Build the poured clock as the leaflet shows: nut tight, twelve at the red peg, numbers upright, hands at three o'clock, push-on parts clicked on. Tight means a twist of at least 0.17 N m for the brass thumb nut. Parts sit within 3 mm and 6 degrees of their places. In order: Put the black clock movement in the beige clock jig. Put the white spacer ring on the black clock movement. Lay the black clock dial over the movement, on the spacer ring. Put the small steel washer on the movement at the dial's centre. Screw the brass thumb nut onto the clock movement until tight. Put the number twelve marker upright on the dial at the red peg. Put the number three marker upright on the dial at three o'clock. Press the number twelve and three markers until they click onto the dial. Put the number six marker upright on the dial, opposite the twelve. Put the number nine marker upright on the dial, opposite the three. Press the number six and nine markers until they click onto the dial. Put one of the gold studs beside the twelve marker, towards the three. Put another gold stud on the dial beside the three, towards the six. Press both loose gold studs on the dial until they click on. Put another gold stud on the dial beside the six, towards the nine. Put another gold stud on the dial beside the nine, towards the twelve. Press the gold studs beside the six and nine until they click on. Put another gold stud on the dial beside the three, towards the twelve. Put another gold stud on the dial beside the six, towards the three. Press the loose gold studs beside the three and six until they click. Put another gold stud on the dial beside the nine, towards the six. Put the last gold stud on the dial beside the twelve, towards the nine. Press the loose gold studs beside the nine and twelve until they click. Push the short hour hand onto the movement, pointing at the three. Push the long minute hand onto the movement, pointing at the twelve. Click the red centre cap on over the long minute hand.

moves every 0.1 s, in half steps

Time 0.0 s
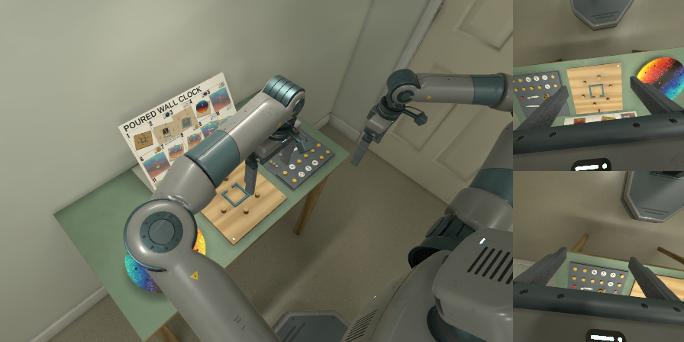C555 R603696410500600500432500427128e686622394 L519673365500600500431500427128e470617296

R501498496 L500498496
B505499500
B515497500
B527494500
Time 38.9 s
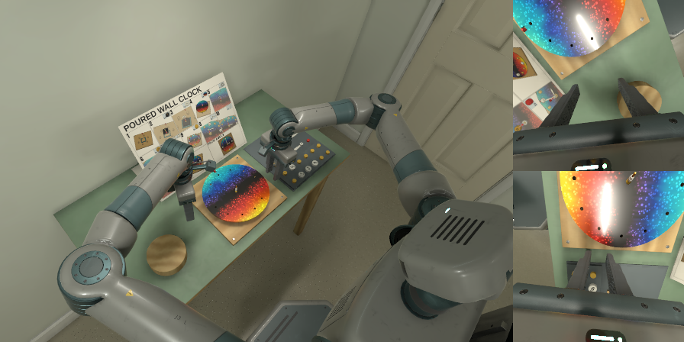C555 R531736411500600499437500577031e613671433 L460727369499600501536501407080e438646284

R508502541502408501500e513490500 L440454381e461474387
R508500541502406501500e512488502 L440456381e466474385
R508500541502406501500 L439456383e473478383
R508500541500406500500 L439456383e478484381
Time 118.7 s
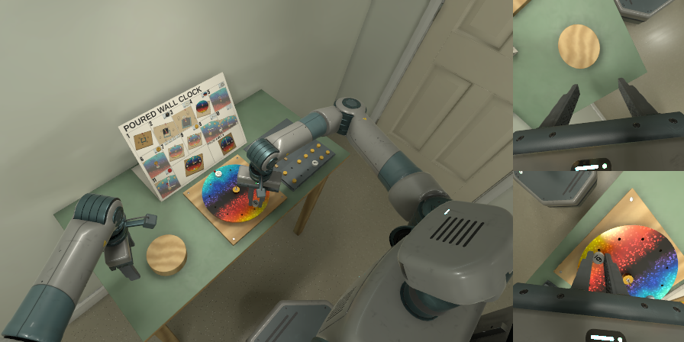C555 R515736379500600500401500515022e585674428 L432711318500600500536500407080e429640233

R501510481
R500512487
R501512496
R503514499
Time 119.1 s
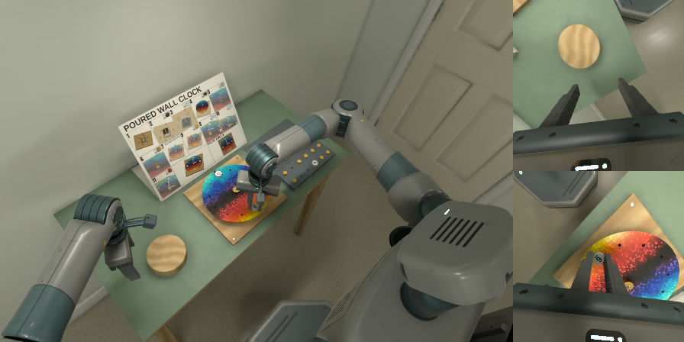C555 R515739377500600500401500514022e583676427 L432711318500600500536500407080e429640233

R503510499
hold
hold
hold
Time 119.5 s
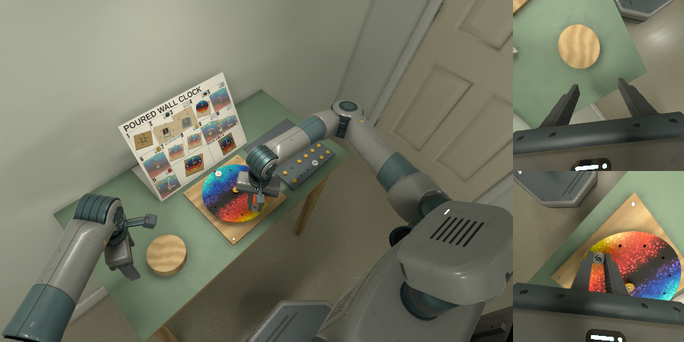C555 R515740377500600500401500514022e584677427 L432711318500600500536500407080e429640233

R503498499500500500511
hold
hold
hold
R502490501
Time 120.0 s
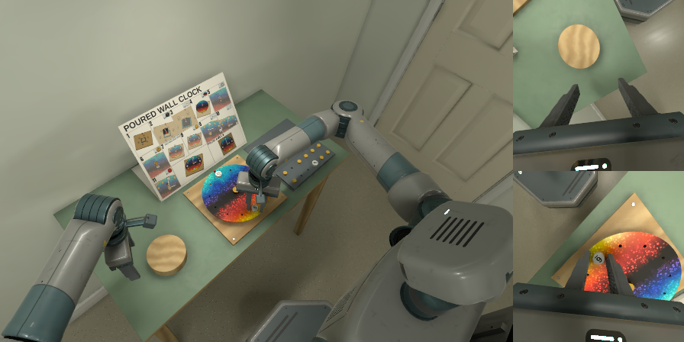C555 R515740377500600500401500514033e584677427 L432711318500600500536500407080e429640233

R502476501
R510458508500496500500
R523448519500490500500
R545454540500480500500
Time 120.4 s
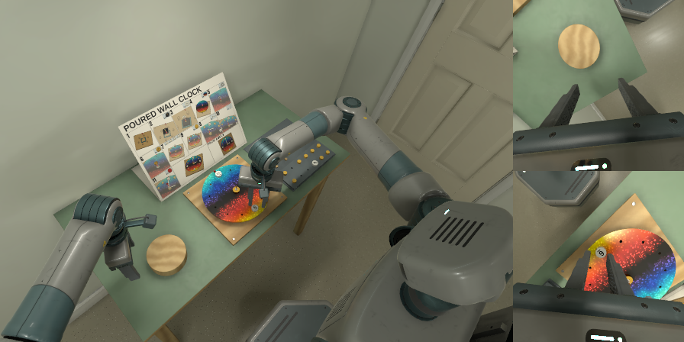C555 R517733379500600500401500511033e585673428 L432711318500600500536500407080e429640233

R568474564500470500500
R586494579500464500500
R596504587500460500500
R598508588500458500500
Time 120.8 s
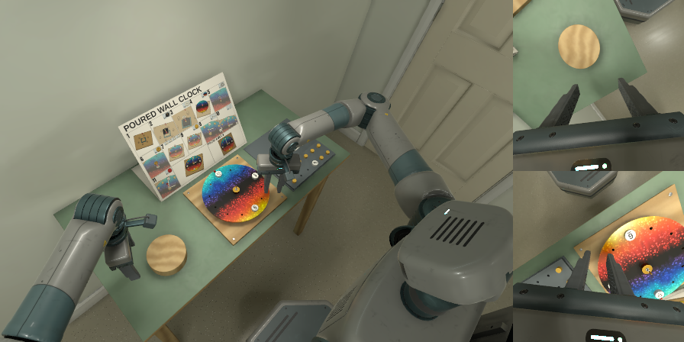C555 R532731393500600500401500488033e604671432 L432711318500600500536500407080e429640233

R597508589500458500500
R595508589500458500500e629486499
R595506589501458498500
R596506587501458498500
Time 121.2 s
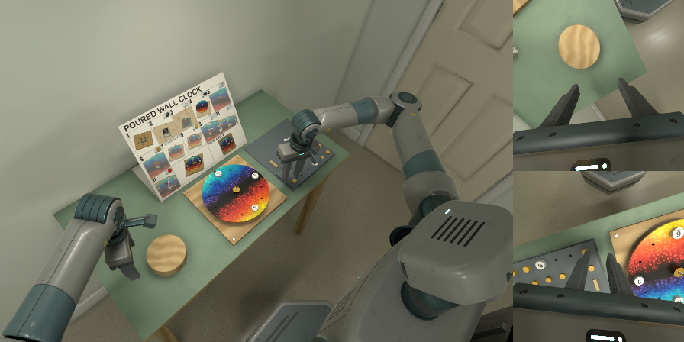C555 R548733409500600500407500463033e628669432 L432711318500600500536500407080e429640233

R596506587501458498500
R595506589500458500500
R595506589500458500500
R591508583502460501500
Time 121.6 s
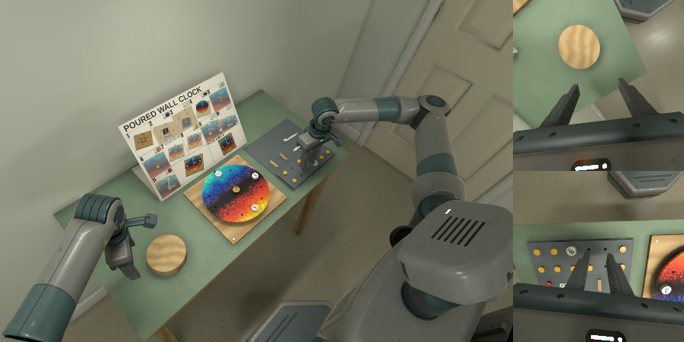C555 R565735425500600499420499441033e648667428 L433711319500600500536500407080e429640233

R582508573502464501500
R563514555503472499500
R537522533501482498500
R516524514
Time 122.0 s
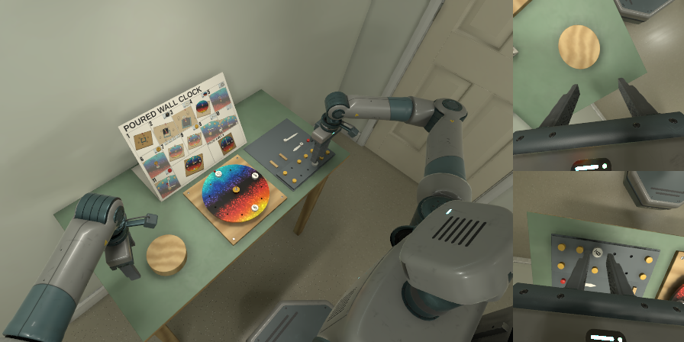C555 R575738434500600499430499429033e659666424 L433711319500600500536500407080e429640233

hold
hold
R501498498502500501500
hold
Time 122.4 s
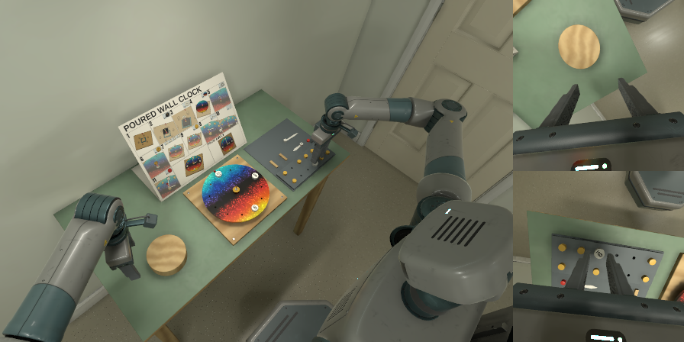C555 R576739435500600500430500428033e660667424 L433711319500600500536500407080e429640233

hold
R501514496
R500530496
R500538496
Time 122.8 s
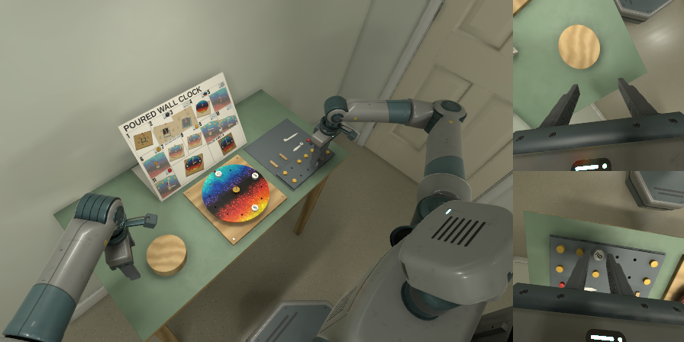C555 R576743434500600500430500428033e660667424 L433711319500600500536500407080e429640233

R501534498
R501522498
hold
hold
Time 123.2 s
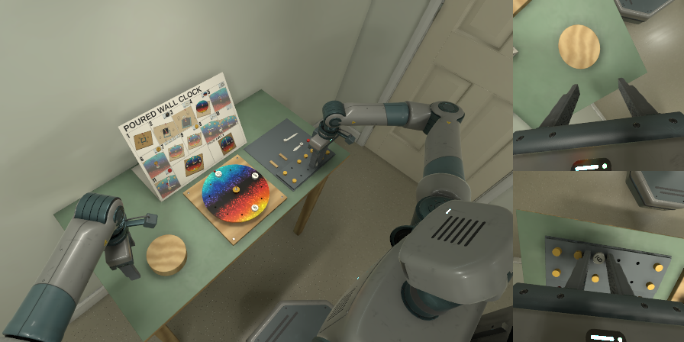C555 R576747434500600500430500428033e659669424 L433711319500600500536500407080e429640233

R501498498500500500478
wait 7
R499498497
hold
hold
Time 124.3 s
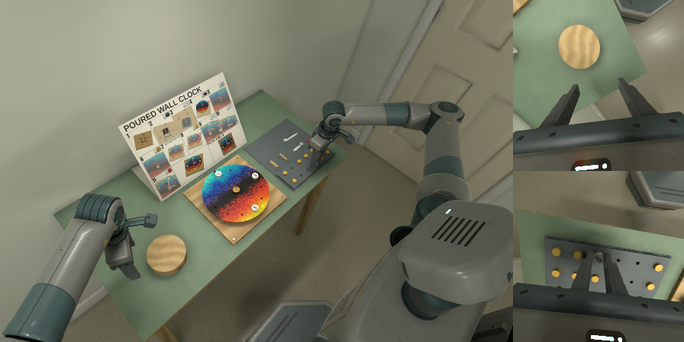C555 R575747434500600500430500428022e659669424 L433711319500600500536500407080e429640233

hold
R501482498
R500464496e497484503
R488438491500504500500
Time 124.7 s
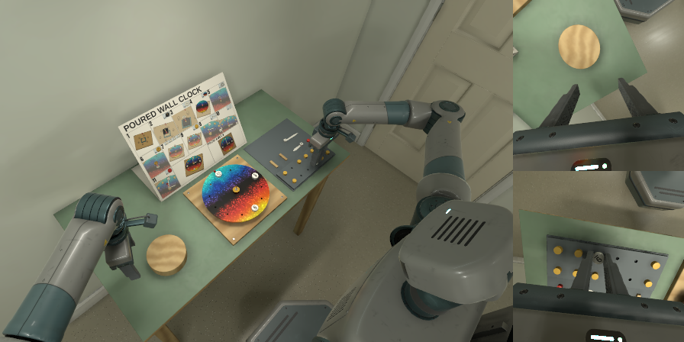C555 R575743434500600500430500428022e659668424 L433711319500600500536500407080e429640233

R473424481500508500500
R444432466500516500500
R420450451500522500500
R401472440500528500500
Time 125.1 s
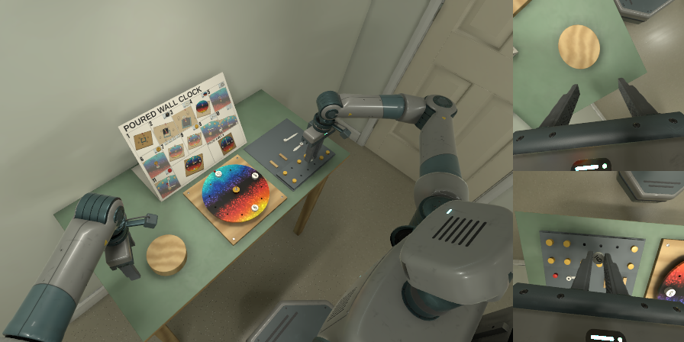C555 R567733429500600500425500434022e652666427 L433711318500600500536500407080e429640233

R394482435500530500500
R392486434500530500500e379506527
R390488434500530500500e376504522
R390488434500530500500
